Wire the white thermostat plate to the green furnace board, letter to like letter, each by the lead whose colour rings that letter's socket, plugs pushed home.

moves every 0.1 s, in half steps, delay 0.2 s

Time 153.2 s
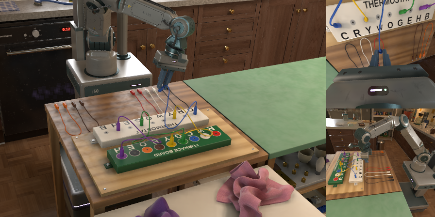C529 R508663580476597491409474468011e447596630

R560482477464524480500
R558482476464522482500e521498507
R555482471464522482500e521508498
R552486462464524482500e520516490
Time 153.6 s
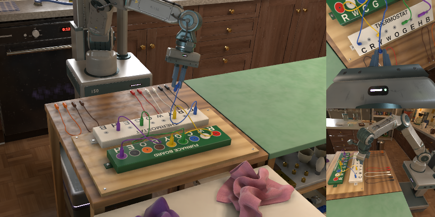C529 R521659576486594469402482491011e451595631

R544486455464524482500e523516488
R531492434471520485500e518532476
R514496410482512490500e513564452
R502502402491506495500e508582442
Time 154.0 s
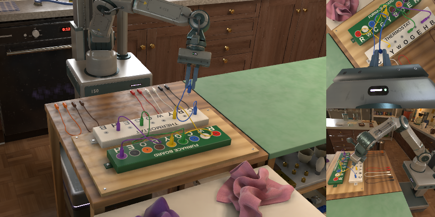C529 R532656567490585448401496511011e456598630

R495506418e508580448
R497504438e507588452
R494504454e507598452
R491506474e503566470
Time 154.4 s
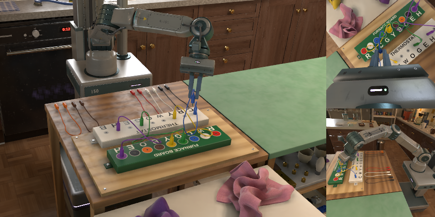C529 R533655547492582443401500515011e459618617

R494502492e501524490
hold
hold
hold
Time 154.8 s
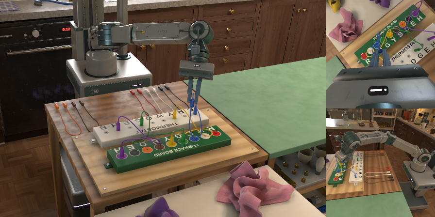C529 R532656544491582443401500515011e459627613

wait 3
R496500499 B500500501
R494500498 B500500503
R492500498500502500500 B500500506
R493500496 B500500509
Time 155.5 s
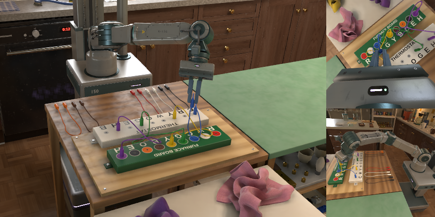C529 R532656544491582443401500515011e459627613

R491500495500502500500 B500500511
R484500491500502500500 B500500512
R477498486500504500500 B500500514
R472498484500506500500 B500500516
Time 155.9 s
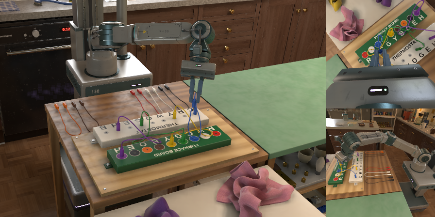C529 R534656545492582443401500514011e460627613

R468500482500506500500 B500500518
R465500480500506500500 B500500519
R460500476500506500500 B500500520
R457500473500506500500 B500500521
